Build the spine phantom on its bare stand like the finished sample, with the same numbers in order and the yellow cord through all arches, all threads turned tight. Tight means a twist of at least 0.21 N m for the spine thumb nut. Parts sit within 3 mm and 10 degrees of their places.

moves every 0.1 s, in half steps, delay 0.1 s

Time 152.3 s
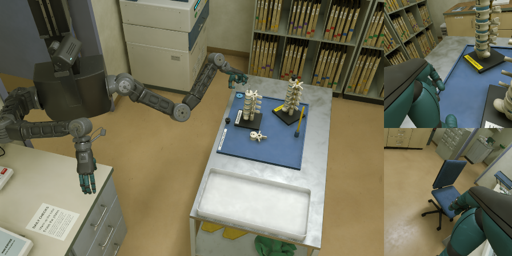C546 R388819483503600498509497400096t515488623i521606624m504606625r487607622e296788527 L554866677514594469408501462030t516484607i516422607m506457574r490460566e471861625

L512538537515530504500
L512540537515530504500
L512542539514532502500
L512542539514532502500
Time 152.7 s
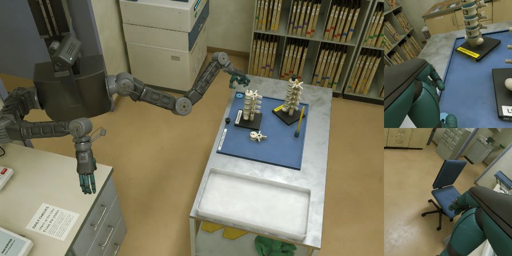C546 R388819483503600498509497400096t515488623i521606624m504606625r487607622e296788527 L556874685504597477401501484030t516484607i516422607m506457574r490460566e472858634

L510542539514528500500
L510540537512524501500
L508532531510518499500
L505524524506512499500
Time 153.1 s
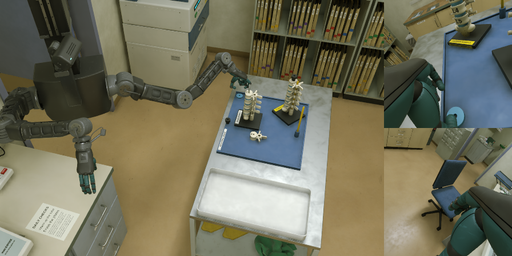C546 R388819483503600498509497400096t515488623i521606624m504606625r487607622e296788527 L558882693500599485400500502030t516484607i516422607m506457574r490460566e473855643

L503514512504506500500
hold
L500500500500500500500
hold
hold
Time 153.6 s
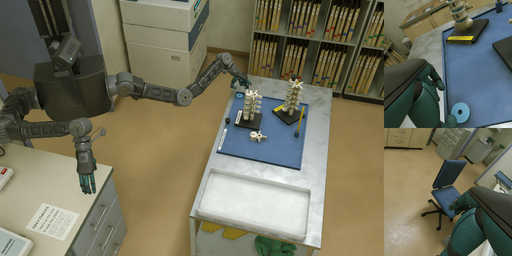C546 R388819483503600498509497400096t515488623i521606624m504606625r487607622e296788527 L559884695500599486400500505030t516484607i516422607m506457574r490460566e473854644

L500516498
L500536496
L497554494
L497556494
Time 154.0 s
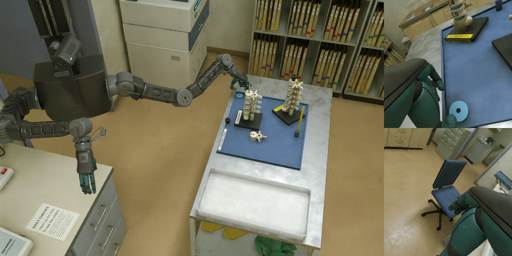C546 R388819483503600498509497400096t515488623i521606624m504606625r487607622e296788527 L559888695500599486400500505030t516484607i516422607m506457574r490460566e472856644

L497548494
L500534496
L500518498
hold
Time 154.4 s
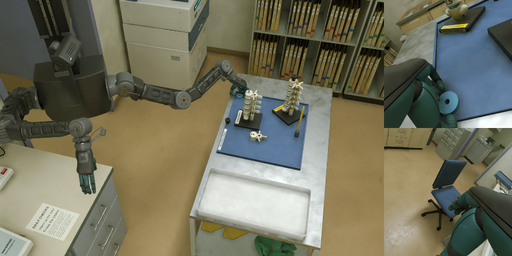C546 R388819483503600498509497400096t515488623i521606624m504606625r487607622e296788527 L558898693500599486400500505030t516484607i516422607m506457574r490460566e470859643

hold
Lt501495499i501505500
L500502500
Li501505500
Lt500497500i500505500
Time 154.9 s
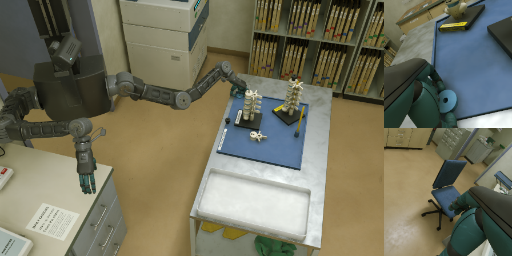C546 R388819483503600498509497400096t515488623i521606624m504606625r487607622e296788527 L558899693500599486400500505023t517480606i517426607m506457574r490460566e470859643

Li500505500
Lt500502500i499500500
Lt500499500i500502499m500500499
Lt500495499i501505498m500500497r500500497
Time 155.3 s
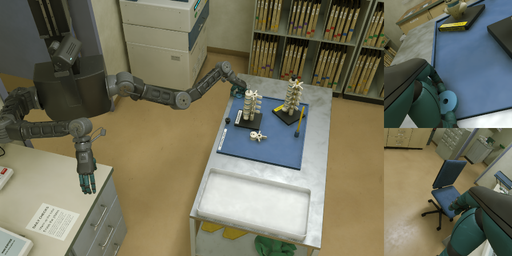C546 R388819483503600498509497400096t515488623i521606624m504606625r487607622e296788527 L558898693500599486400500505022t516480606i517429608m506457574r490460566e470859643

Lt500493498i501507497
Li501506498m500500497r500500497
Lt501492498i501508498m500500497r500500497
Lm500500497
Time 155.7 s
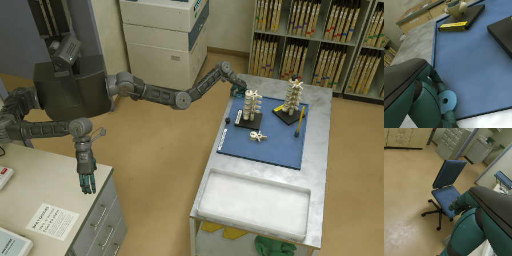C546 R388819483503600498509497400096t515488623i521606624m504606625r487607622e296788527 L558899693500599486400500505020t516478606i517430607m506457570r490460562e470859643

Lm500500497r500500497
Lm500500497r500499497
hold
Lm500500497r500499498
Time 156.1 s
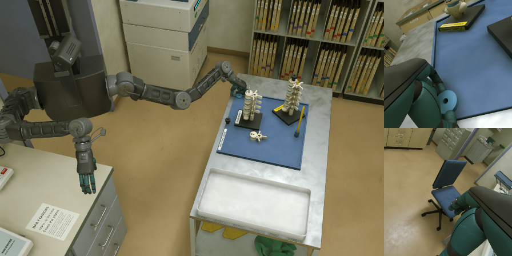C546 R388819483503600498509497400096t515488623i521606624m504606625r487607622e296788527 L558898693500599486400500505020t517478607i517430608m506457566r490459558e470859643

hold
hold
L500484500m500499498r500499499
L500464496
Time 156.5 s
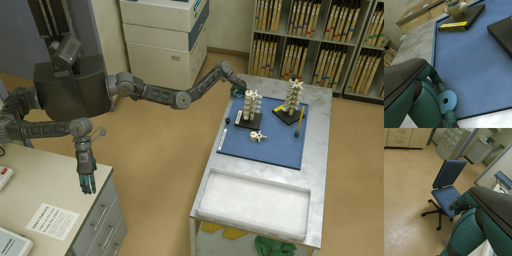C546 R388819483503600498509497400096t515488623i521606624m504606625r487607622e296788527 L558898693500599486400500505020t517478607i517430608m506456564r490459557e470859643

L504442485
L509430471
L513418456500498500500
L516412444500496500500
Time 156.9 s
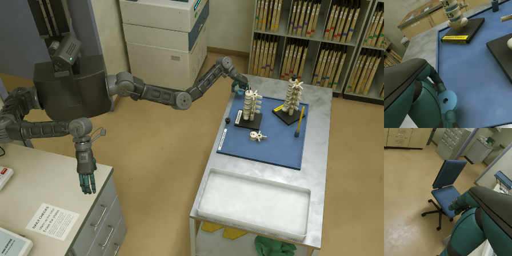C546 R388819483503600498509497400096t515488623i521606624m504606625r487607622e296788527 L560883688500599487400501505020t517478607i517430608m506456563r490458556e472857640

L517410438500494500500
L517410436498492500500
L517410436498490500500
L519412436498490500500
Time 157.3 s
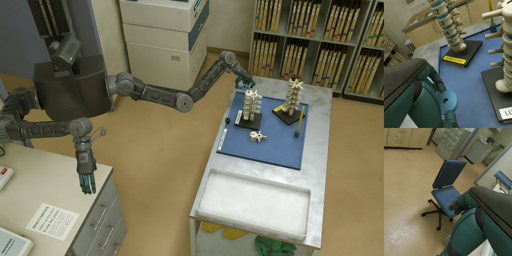C546 R388819483503600498509497400096t515488623i521606624m504606625r487607622e296788527 L563864674501599487400501499020t517478607i517430608m506456563r490458556e475854634

L517412436500490500500
L517412438500490500500
L515410438498492500500
L515412438498492500500
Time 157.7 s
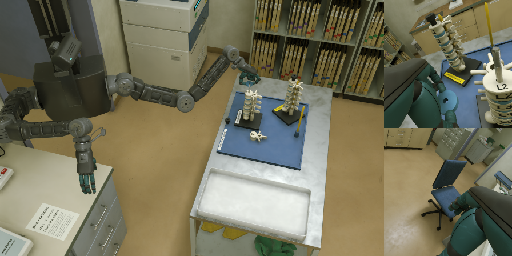C546 R388819483503600498509497400096t515488623i521606624m504606625r487607622e296788527 L567846661502599487400500492020t517478607i517430608m506456563r490458556e478848631

L512416442498494498500
L508428449498496500500
L508446461
L505464473500498500500
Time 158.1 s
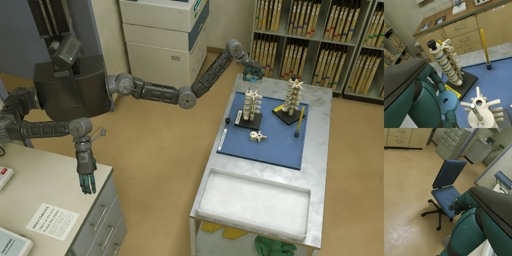C546 R388819483503600498509497400096t515488623i521606624m504606625r487607622e296788527 L569830650502599486401500488020t517478607i517430608m506456563r490458556e481841631

L503482488
hold
L500500500
hold
L498500498
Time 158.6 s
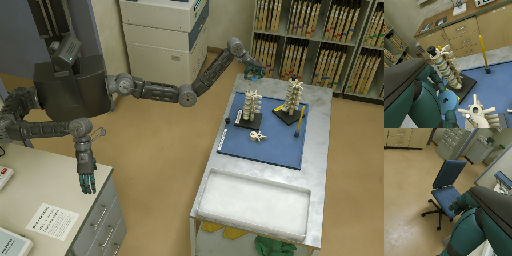C546 R388819483503600498509497400096t515488623i521606624m504606625r487607622e296788527 L569828648503599486401501488020t517478607i517430608m506456563r490458556e481840631

L491502491
L484504484
L477506478500502502500
L475506477
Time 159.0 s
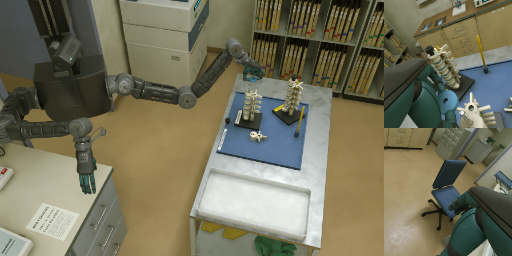C546 R388819483503600498509497400096t515488623i521606624m504606625r487607622e296788527 L566829645502599486401501488020t517478607i517430608m506456563r490458556e480843630

L480508480502500502500
L487508487
L493508495
L498506498
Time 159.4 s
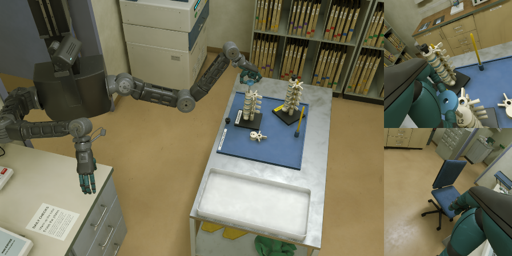C546 R388819483503600498509497400096t515488623i521606624m504606625r487607622e296788527 L563830642502599487401500488020t517478607i517430608m506456563r490458556e479846628

L500508500
L500510500
L500510500
L500510500
